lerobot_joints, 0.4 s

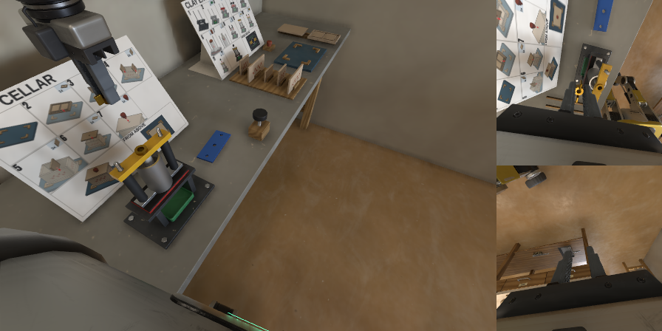R joints 131 65 -116 132 -77 107 -19, 299 -306 283, -5 -34 -94, 99 -15 0, 29. L joints -4 111 14 118 -68 89 22, 333 370 295, -1 1 -100, -15 -99 -1, 15. Torso joints 444. Base. Head 20 52. Camera 110 26 510, 58 21 -79, 34 -94 0
{"right_j1.pos": 130.6, "right_j2.pos": 65.0, "right_j3.pos": -115.9, "right_j4.pos": 132.4, "right_j5.pos": -76.6, "right_j6.pos": 106.8, "right_j7.pos": -19.1, "right_grip.pos": 26, "left_j1.pos": -4.1, "left_j2.pos": 110.9, "left_j3.pos": 13.5, "left_j4.pos": 117.9, "left_j5.pos": -67.8, "left_j6.pos": 88.7, "left_j7.pos": 22.2, "left_grip.pos": 13, "t1.pos": 444.0, "forward.pos": 0.0, "left.pos": 0.0, "turn_left.pos": 0.0, "pan.pos": 20.0, "tilt.pos": 52.0}

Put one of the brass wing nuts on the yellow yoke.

{"right_j1.pos": 130.7, "right_j2.pos": 64.9, "right_j3.pos": -115.9, "right_j4.pos": 132.5, "right_j5.pos": -76.5, "right_j6.pos": 106.8, "right_j7.pos": -19.0, "right_grip.pos": 26, "left_j1.pos": -20.6, "left_j2.pos": 121.5, "left_j3.pos": 21.2, "left_j4.pos": 122.9, "left_j5.pos": -66.0, "left_j6.pos": 72.8, "left_j7.pos": 32.0, "left_grip.pos": 1, "t1.pos": 443.9, "forward.pos": 0.1, "left.pos": 0.0, "turn_left.pos": 0.0, "pan.pos": 19.9, "tilt.pos": 51.9}
